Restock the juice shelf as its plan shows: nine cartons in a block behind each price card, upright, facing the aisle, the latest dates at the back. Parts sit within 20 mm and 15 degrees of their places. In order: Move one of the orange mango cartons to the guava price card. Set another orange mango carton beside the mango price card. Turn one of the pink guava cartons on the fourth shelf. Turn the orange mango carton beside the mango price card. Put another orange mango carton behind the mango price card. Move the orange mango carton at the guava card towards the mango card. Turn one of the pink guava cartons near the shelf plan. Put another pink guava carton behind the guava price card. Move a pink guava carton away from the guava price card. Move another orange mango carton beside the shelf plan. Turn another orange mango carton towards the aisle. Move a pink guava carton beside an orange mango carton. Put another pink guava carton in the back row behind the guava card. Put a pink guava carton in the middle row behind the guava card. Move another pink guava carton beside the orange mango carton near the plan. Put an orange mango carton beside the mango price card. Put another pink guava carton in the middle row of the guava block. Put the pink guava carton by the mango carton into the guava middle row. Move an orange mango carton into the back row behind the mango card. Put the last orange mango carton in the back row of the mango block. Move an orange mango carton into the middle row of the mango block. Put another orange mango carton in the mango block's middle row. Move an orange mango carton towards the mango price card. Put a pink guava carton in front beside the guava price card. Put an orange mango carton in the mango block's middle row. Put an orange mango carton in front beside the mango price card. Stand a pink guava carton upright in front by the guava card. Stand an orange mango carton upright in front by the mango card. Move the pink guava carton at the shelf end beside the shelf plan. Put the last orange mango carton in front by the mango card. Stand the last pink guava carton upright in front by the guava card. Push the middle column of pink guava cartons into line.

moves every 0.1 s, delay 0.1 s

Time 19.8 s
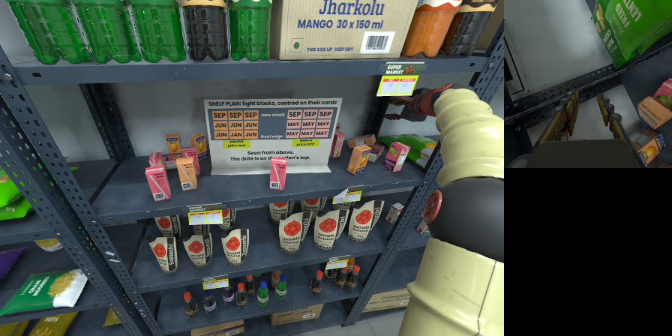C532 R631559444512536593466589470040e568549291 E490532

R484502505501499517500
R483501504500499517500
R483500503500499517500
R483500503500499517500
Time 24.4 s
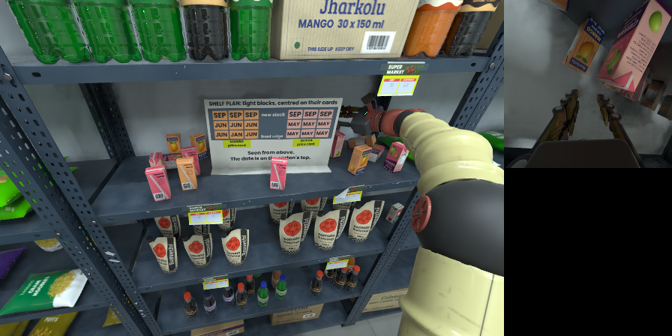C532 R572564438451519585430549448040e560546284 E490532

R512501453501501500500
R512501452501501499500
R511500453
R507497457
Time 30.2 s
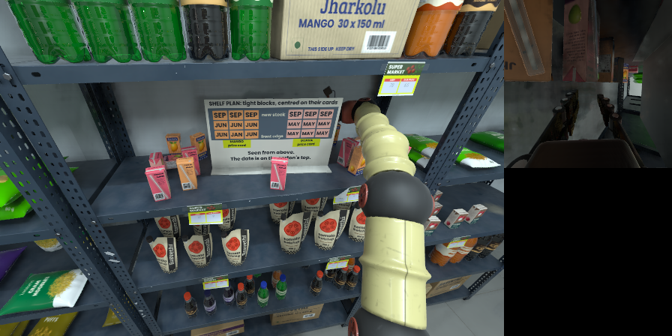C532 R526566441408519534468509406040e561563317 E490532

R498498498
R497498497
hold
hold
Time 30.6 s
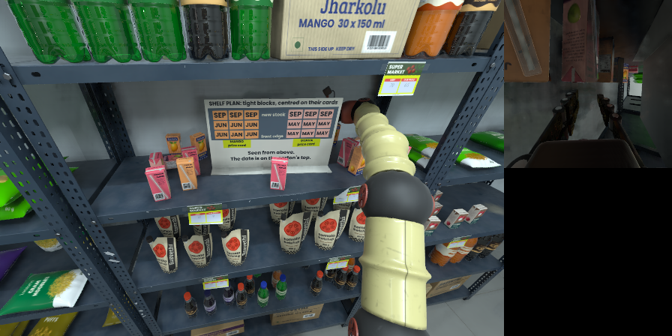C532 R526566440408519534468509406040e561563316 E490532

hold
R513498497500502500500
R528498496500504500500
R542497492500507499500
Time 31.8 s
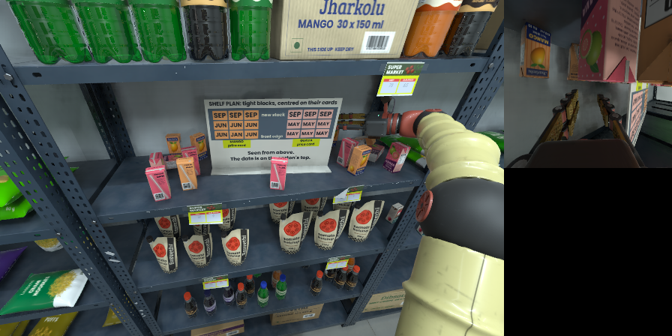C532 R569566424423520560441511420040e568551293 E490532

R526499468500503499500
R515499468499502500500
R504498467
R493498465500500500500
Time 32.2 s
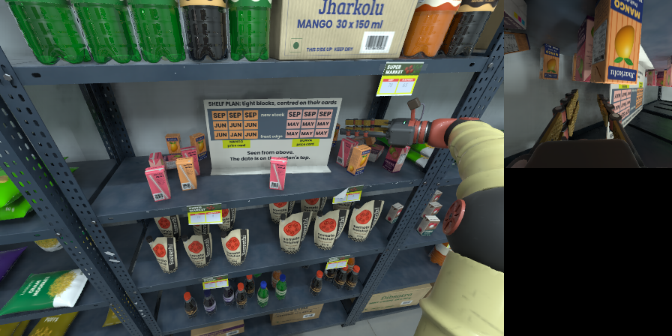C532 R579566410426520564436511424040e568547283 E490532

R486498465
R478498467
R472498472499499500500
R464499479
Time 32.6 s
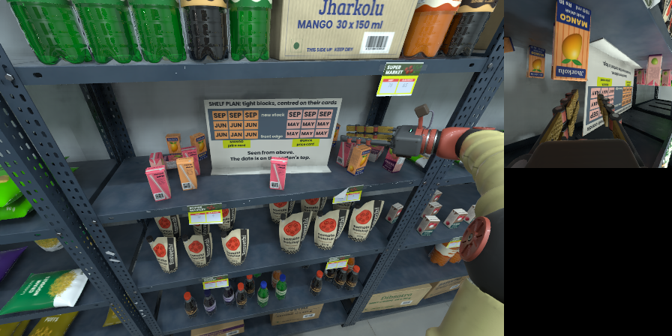C532 R573566396426519565436511424040e560542271 E490532

R458499485499499501500
R453498491499498501500
R451498496
R456499499499499500500
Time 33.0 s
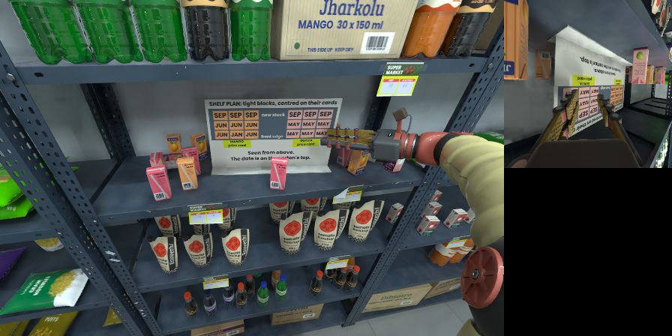C532 R554566391425519564437509423040e551539261 E490532

R466499499
R482498498
R495498498
hold
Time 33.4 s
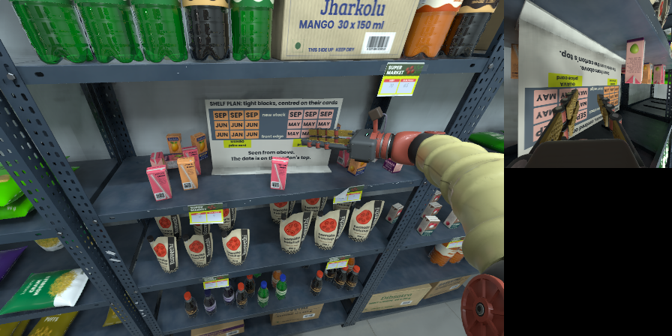C532 R543566391425519563437509423040e546538256 E490532

hold
hold
hold
R485498498498499500500
R469497497496498500500
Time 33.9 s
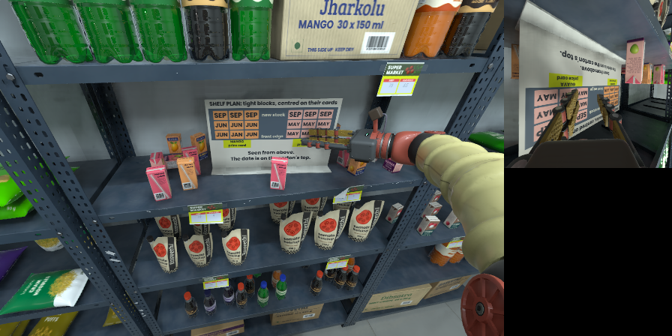C532 R543566391425519563437509423040e546538256 E490532

R455496495495498500500
R449495495495497500500
R446495495494497500500
R446496495494497501500
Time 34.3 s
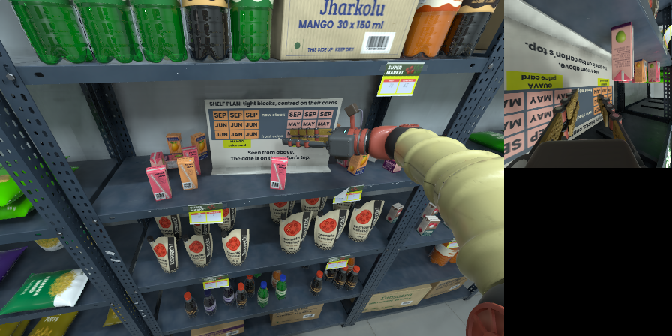C532 R525565390423523559440503420040e543538252 E490532

R447496495494497501500
R447496495494496500500
R447495495494496501500
R447496495494497501500
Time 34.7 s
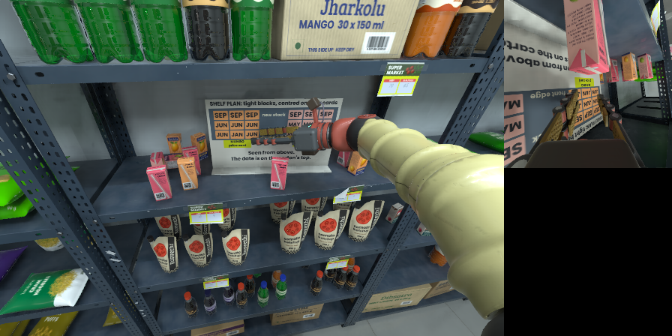C532 R501564389420529553444495417040e542537249 E490532

R447496495494497501500
R447496495494497501500
R447497497495497502500
R447497498495497502500
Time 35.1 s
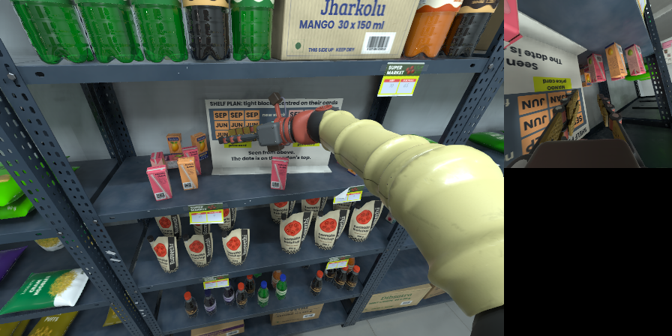C532 R478563387418532546447487416040e541537251 E490532

R448498501495497502500
R448497505495497502500
R449498509495497502500
R449498511495497502500
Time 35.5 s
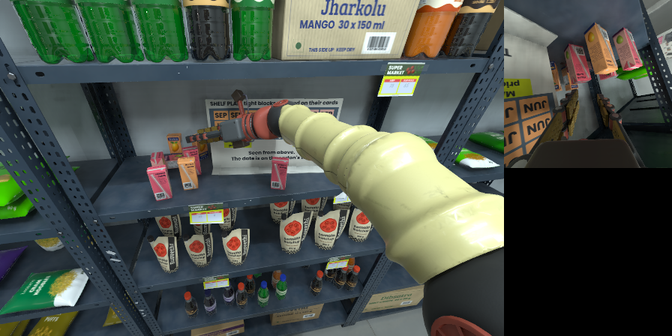C532 R454563388415534540451479415040e538537259 E490532

R449498512495497503500
R451498511495498503500
R458499510496498502500
R467498507497499502500
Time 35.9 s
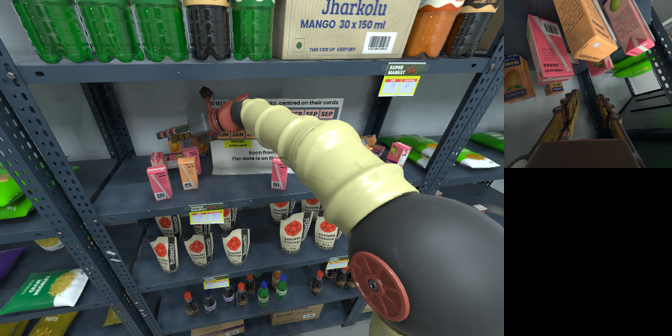C532 R431563393413535534455471415040e531540272 E490532

R483498504
R496498500500500502500
hold
hold
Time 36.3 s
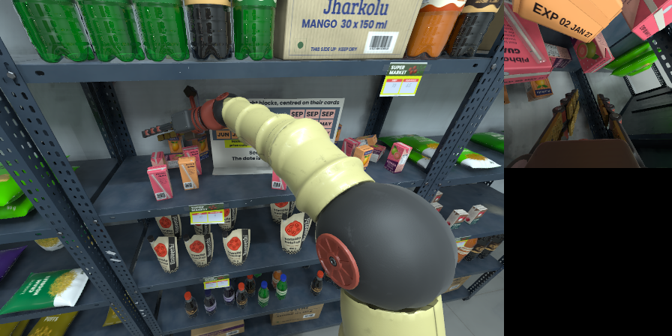C532 R422563395412535532457468416040e528541278 E490532

hold
R501499500
hold
hold
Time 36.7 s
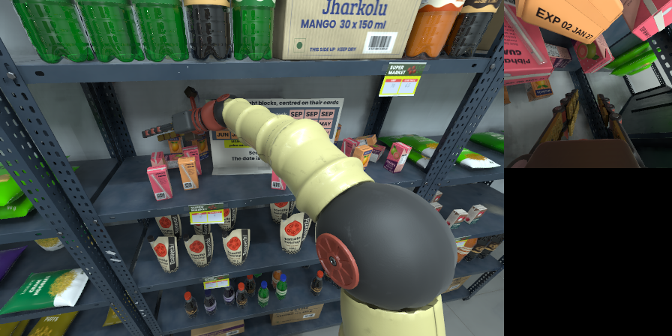C532 R422564396412534532457468416040e527541278 E490532

hold
hold
R502498499
R504498500
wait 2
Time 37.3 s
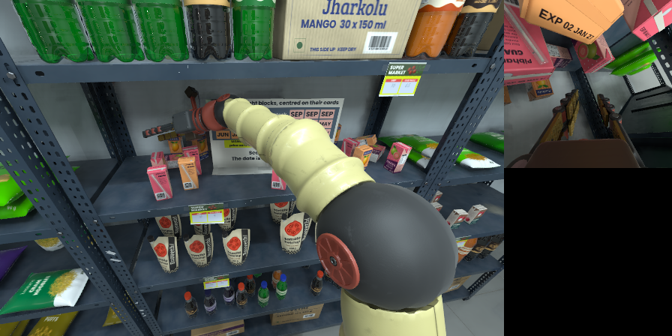C532 R422563396412534532457468416040e528541278 E490532

hold
R505495484496501501500
R510491469492503503500
R514487455489505504500
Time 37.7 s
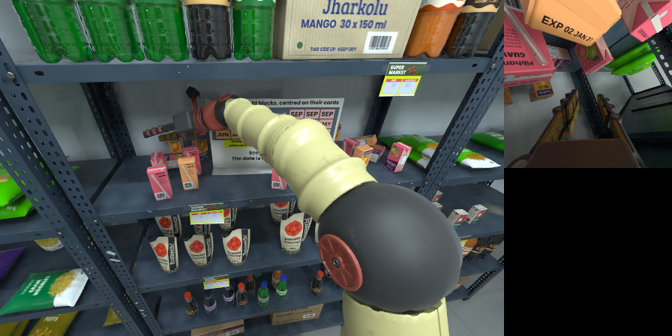C532 R423563393412535531457465417040e529541275 E490532

R515487449486505504500
R515488448485505505500
R515489449486505505500
R515490449486505505500
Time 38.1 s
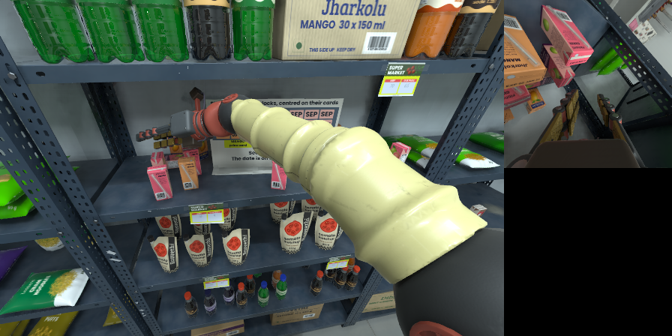C532 R429558373412534532454447429040e537536257 E490532

R514488450486505504500
R512486458488504503500
R510485469490502502500
R506491484494501501500
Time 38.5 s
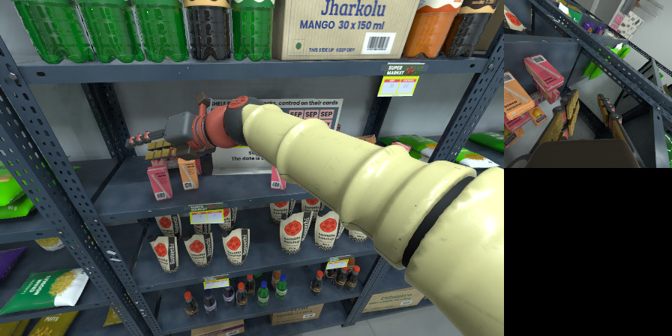C532 R434554353412534533453431444040e546536239 E490532

R502496496
hold
hold
hold
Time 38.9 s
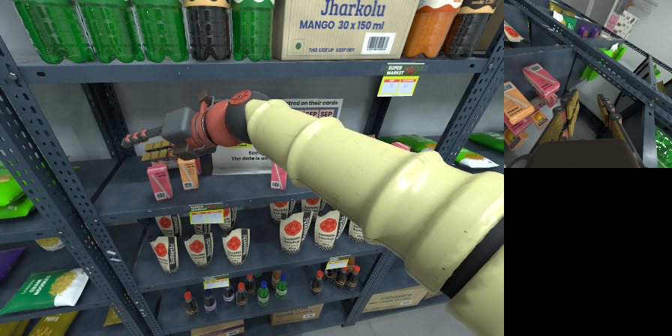C532 R435552349412535532453428449040e548536236 E490532

hold
hold
R503501509497501504500
R506502520493502508500
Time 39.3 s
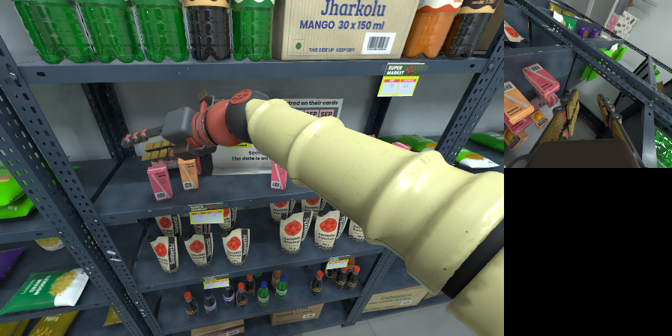C532 R435552349412535532453428449040e548536236 E490532

R507504531490503511500
R508503536489503513500
R508502538489503515500
R509502538489503515500
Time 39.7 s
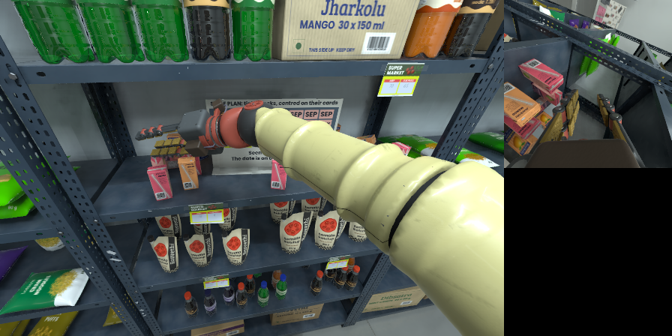C532 R438554361408526531463416461040e543536244 E490532

R509503538489504515500
R509503537490504515500
R508503532491503513500
R506502525493502510500
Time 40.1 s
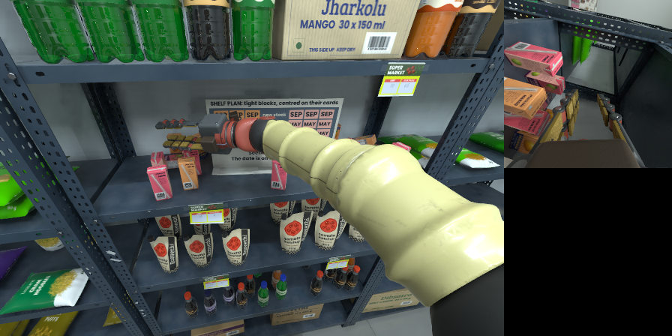C532 R441556378406511532482404478040e538537257 E490532

R504500513496502506500
hold
hold
hold
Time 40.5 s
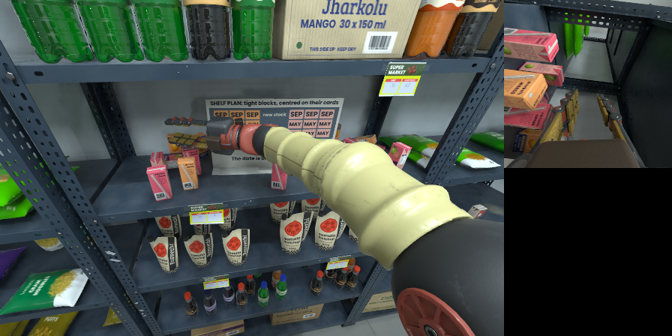C532 R442557385406504534490402485040e537538262 E490532

hold
hold
hold
R514498498502500499523
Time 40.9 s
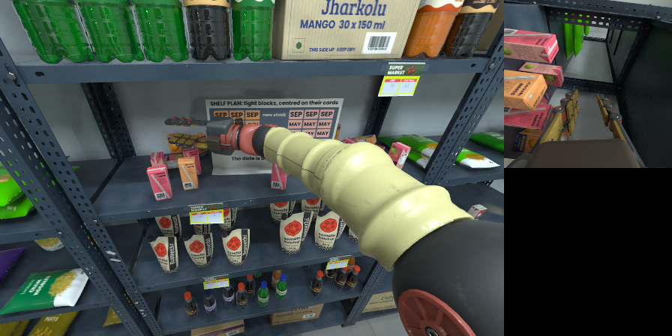C532 R442557385406504534490402485040e537538262 E490532

R527499498504501497500
R541499499505503496500
R548500500506503495500
R553501500507503494500
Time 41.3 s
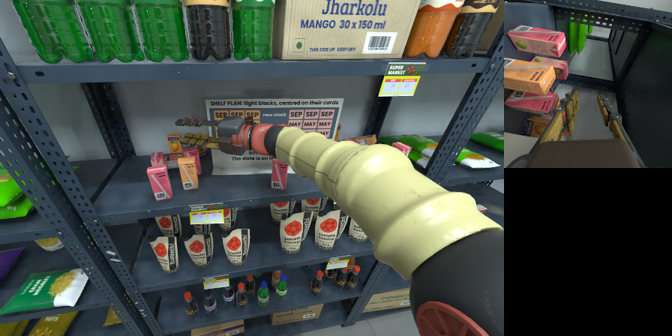C532 R452557385407506536486403481041e539537258 E490532

R554502501507503494500
R554502500507503494500
R555502500508504493500
R555501500508504493500
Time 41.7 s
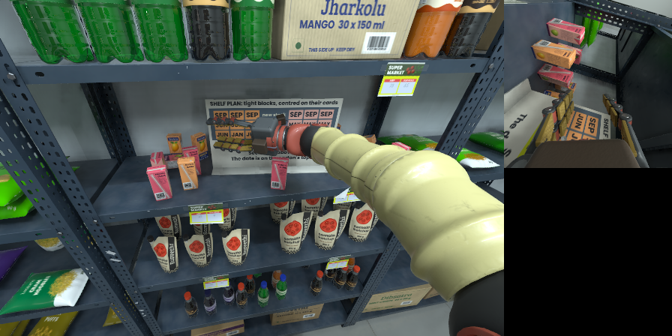C532 R475559386409510541477407471063e541537253 E490532

R555501500507503494500
R555502500507503494500
R555502501507503494500
R554502500507503494500
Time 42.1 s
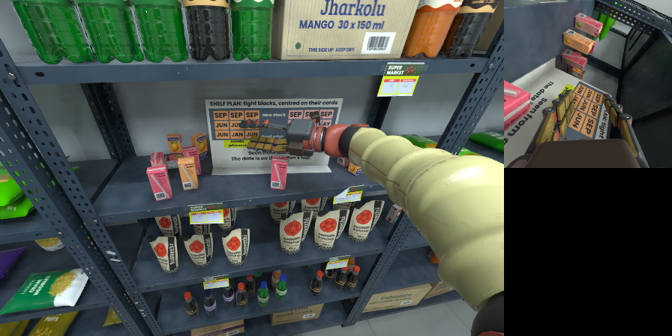C532 R499560386413513548467414462063e542537250 E490532

R554502500508503494500
R555501501508503494500
R555501501507503494500
R555502501507503494500
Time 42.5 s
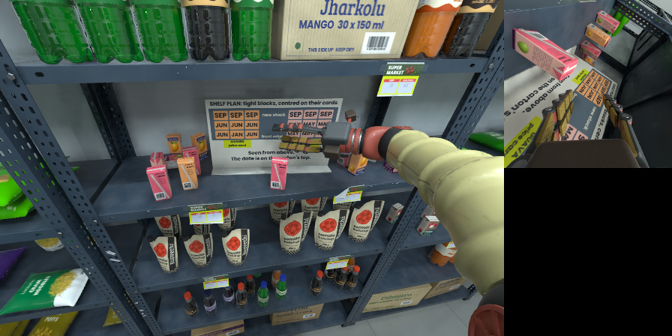C532 R523561386417515553457422455063e543537252 E490532

R554502502507502494500
R554501503507502494500
R554501505508503493500
R553500508508503492500
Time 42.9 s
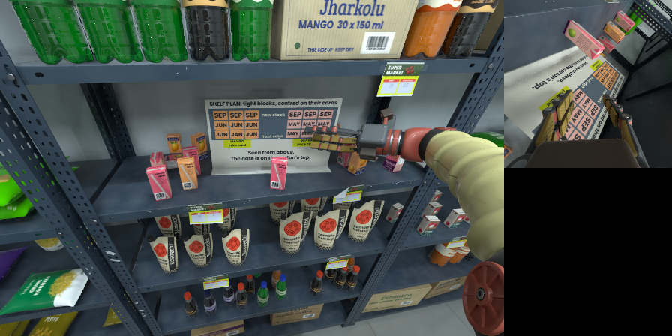C532 R546562387420517558449431449063e548538258 E490532

R551498513508502492500
R548497521508501492500
R543497527507501491500
R536497533507501489500
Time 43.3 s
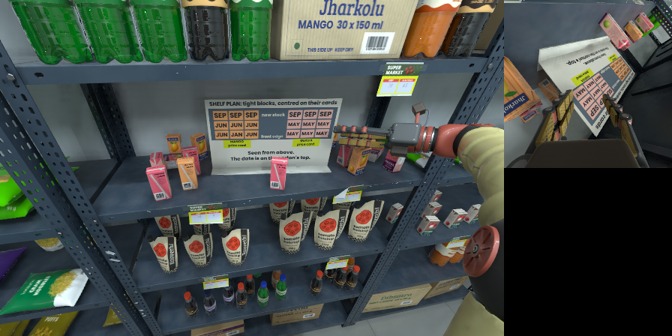C532 R569562393424519562440444443063e557540268 E490532

R528497536507501489500
R517500535506501490500
R507502532506501490500
R495506531505501490500
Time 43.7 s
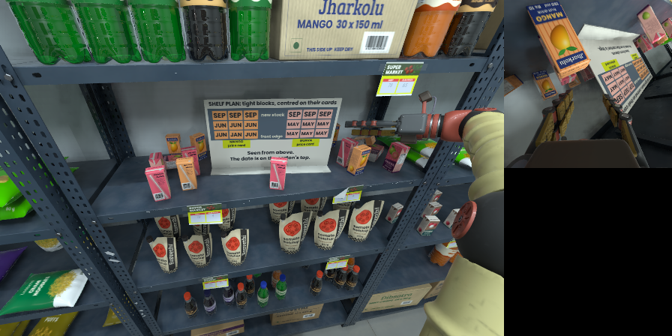C532 R581562408427526564432460439063e567545281 E490532

R486510533505500490500
R477514534505500489500
R473517534505500488500
R474514526504500490500
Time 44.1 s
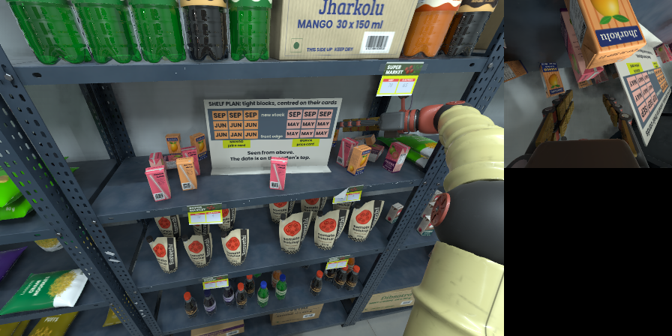C532 R577567423431532565427476436063e568548289 E490532

R480510517503501493500
R489504508502501496500
R495499501
hold
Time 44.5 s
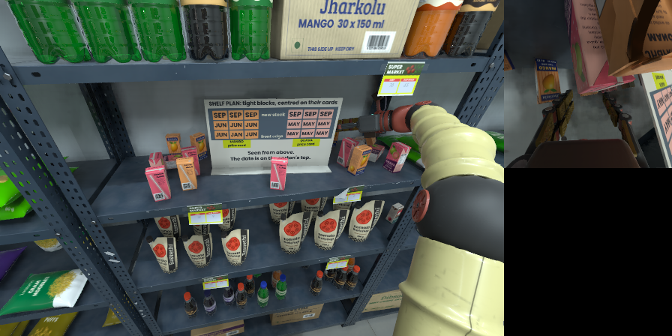C532 R570572431435537567425487435063e565549292 E490532

hold
R498499499
hold
hold
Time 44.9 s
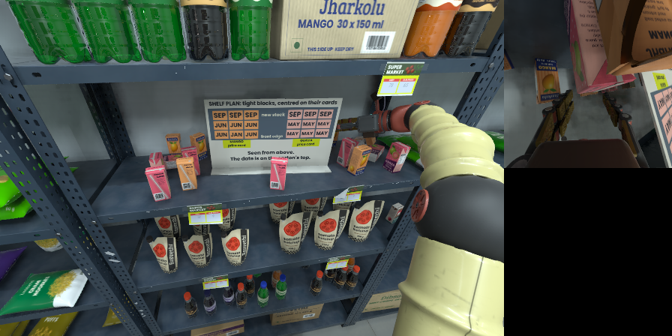C532 R569572431436537567425487435063e565549292 E490532

hold
hold
hold
R497498498
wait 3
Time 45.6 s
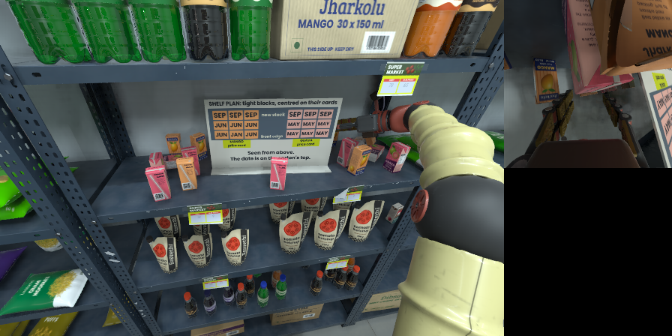C532 R569572431435537567425487435063e565549292 E490532

R498499499
R493501503501499498500
R488503507502499497500
R489502506503500496500
R492501503502500496500
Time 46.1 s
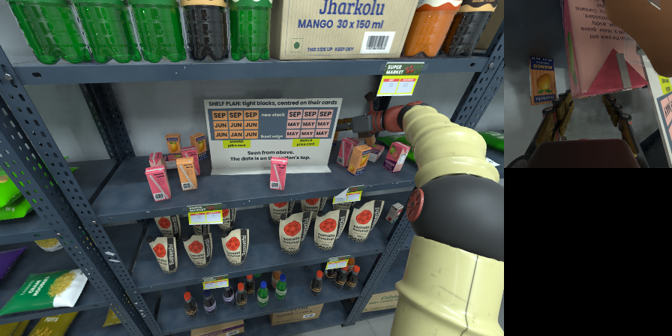C532 R566574434436538567425490434063e564549293 E490532

R492501502501500496500
R492504506501501496500
R491505507500502497500
R491504507500502497500
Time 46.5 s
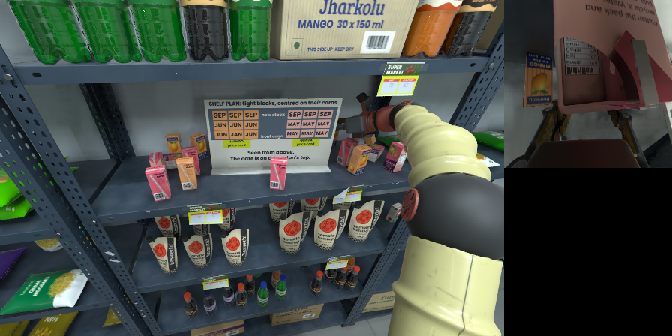C532 R563576436439540568424496435063e562549293 E490532

R492502505500501497500
R494502504500501497500
R494502505500501498500
R493501505500501498500
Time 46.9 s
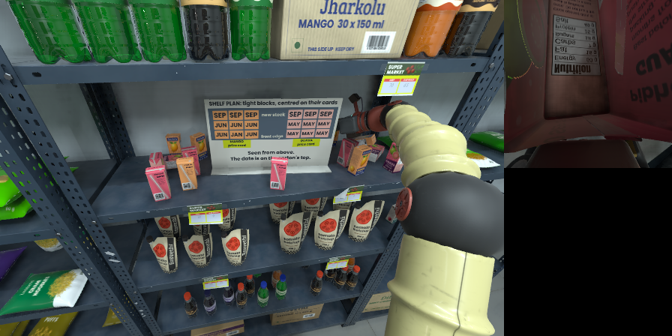C532 R560578439442543569423499436063e561549294 E490532

R495500503
hold
hold
R500498498500501500460
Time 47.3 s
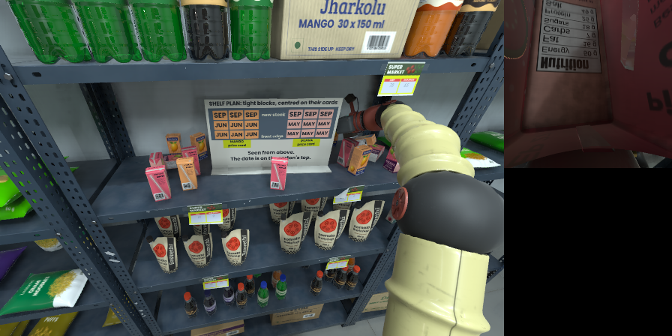C532 R558578441443544569423500436063e560549294 E490532

R499498498500501500460
R499498498500500500460
hold
R499499499500500500460
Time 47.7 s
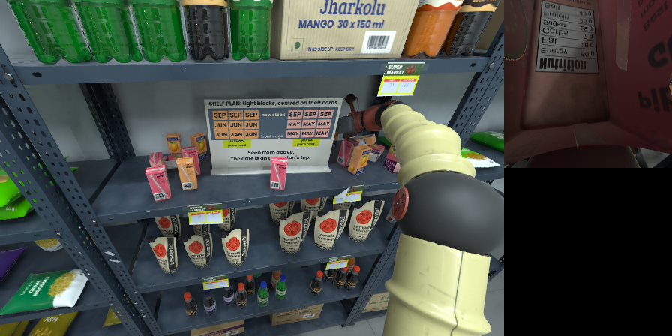C532 R558578441443544570422500437055e560549294 E490532

R499499499500500500460
R499498498500500500460
R499498498500500500490
R499497498501500500490
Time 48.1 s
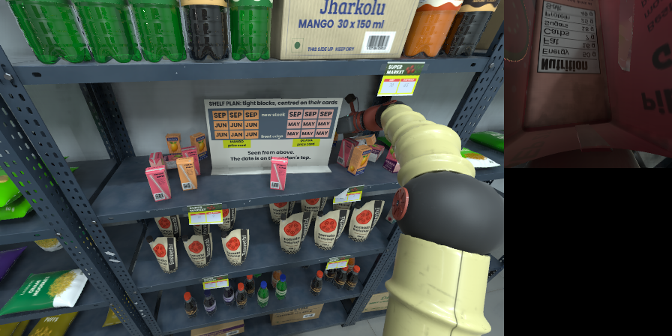C532 R559578441443544570422500437046e560549294 E490532

R500491497501499501490
R502485496502499502500
R506484495504499503500
R507488493505499504500
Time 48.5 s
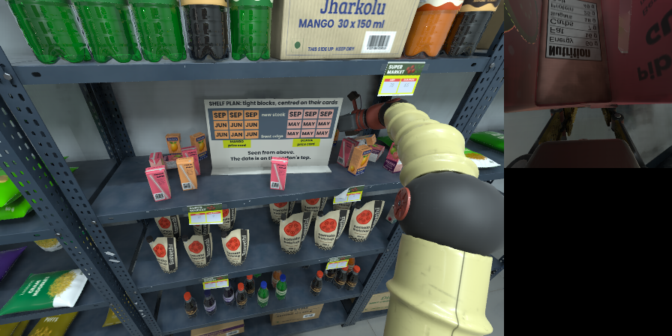C532 R559575440442541570423499436045e560549294 E490532

R505493495504499503500
hold
hold
hold
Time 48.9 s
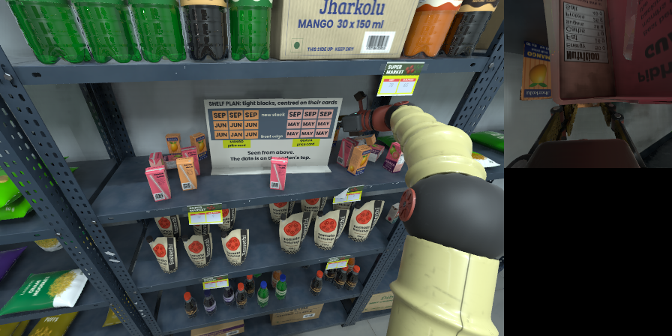C532 R561573439439536571424499435045e561549293 E490532

hold
hold
R506490489503499502500
R514482479506499503500
R522473470508498504500
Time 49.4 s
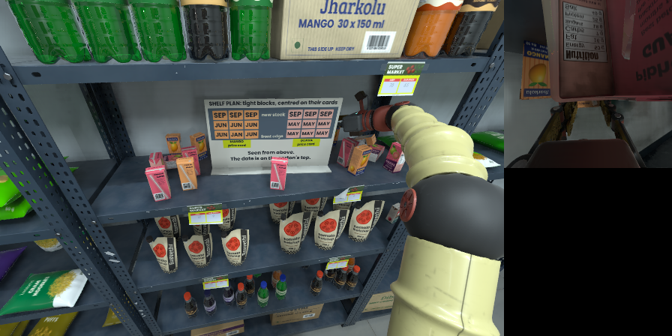C532 R563572437439534571424500435045e562549292 E490532

R525470465510497505500
R526470464511497506500
R525470463510497506500
R523472459509496504500
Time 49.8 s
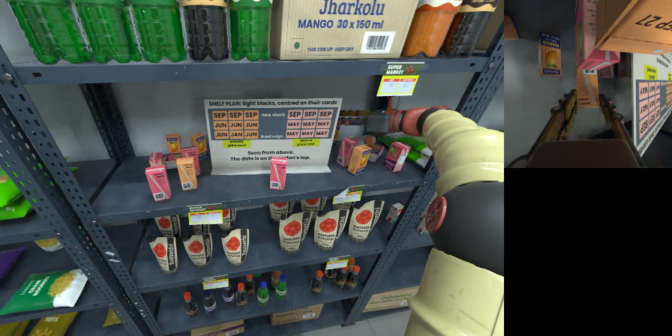C532 R573560424435519573426504433045e563546283 E490532

R521476457507496502500
R516485457503496500500
R510492460499495497500
R501495466496495496500
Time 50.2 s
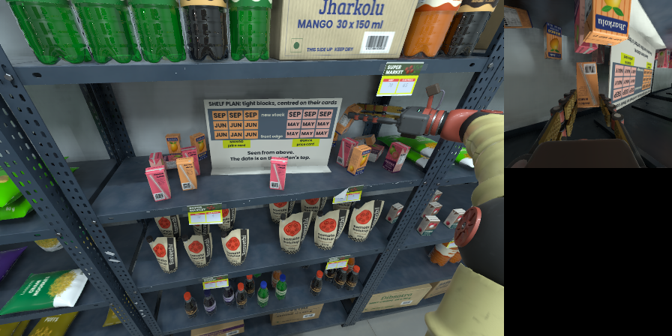C532 R583551406431510572429508430045e564544275 E490532

R493497472495495495500
R483500477494495495500
R477503479494494495500
R476510482494494495500
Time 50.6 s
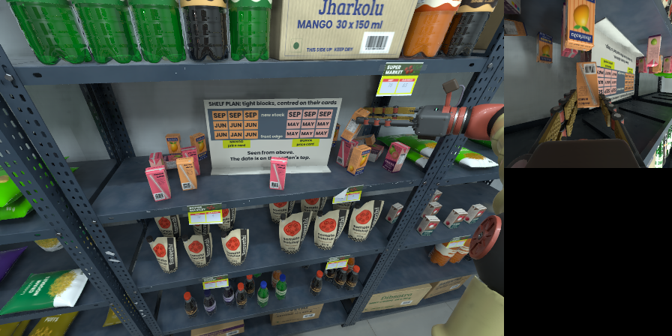C532 R580551394427519566434507425045e561541270 E490532

R480518484493495495500
R484529485492495494500
R486535485492495493500
R489533487493495494500
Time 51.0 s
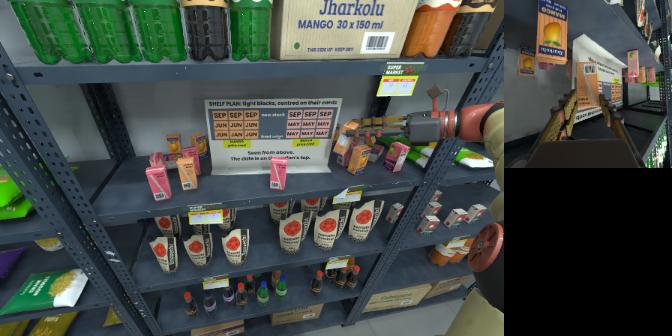C532 R572559387425532557441504420045e558540267 E490532

R492525490495496495500
R495512494497498497500
hold
R499498498
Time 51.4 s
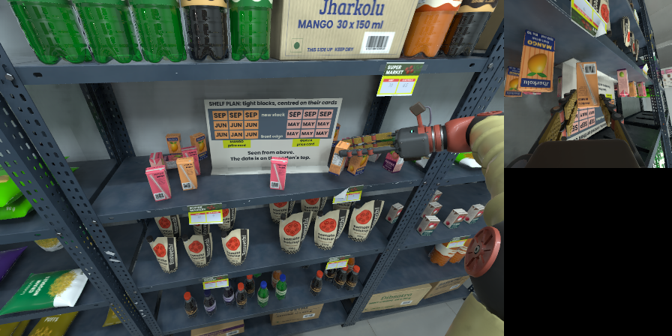C532 R569571383424541551445502416045e556540266 E490532

hold
hold
hold
R498507498498500499500
R497516497497501498500
